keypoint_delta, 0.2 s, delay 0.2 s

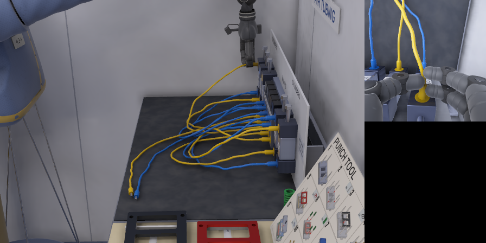R 231 654 2005, 5 100 0, 3 0 100, 0, tips 0 -13 158, 15 6 160, -15 11 160. Base. Camera 821, -1 40 92, 100 3 0

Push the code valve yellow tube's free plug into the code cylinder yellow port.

R511500497499499501499499501t500513492i500489494m500489495 B500500500
